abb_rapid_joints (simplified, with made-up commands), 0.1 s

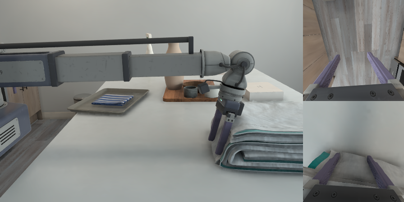R joints 91 173 173 -1 -105 -5, 31 -855 27, -1 25 -97, 100 5 0, 80. L joints 0 158 184 0 -90 0, 792 171 19, 0 0 -100, 0 100 0, 80. Torso joints 682. Camera -729 -712 377, 96 5 -28, 4 -100 -4
T_ROB_R: MoveAbsJ [91.3,173.2,173.2,-1.0,-104.8,-4.5], v10, fine, tool0;
T_ROB_R: g_MoveTo 80.0;
T_ROB_L: MoveAbsJ [0.0,158.4,184.5,0.0,-90.0,0.0], v10, fine, tool0;
T_ROB_L: g_MoveTo 80.0;
Set_torso [681.5];

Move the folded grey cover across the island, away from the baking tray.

T_ROB_R: MoveAbsJ [91.4,173.5,173.5,0.0,-104.4,-5.5], v40, fine, tool0;
T_ROB_R: g_MoveTo 79.6;
T_ROB_L: MoveAbsJ [-0.1,158.2,184.2,-0.1,-90.0,0.1], v20, fine, tool0;
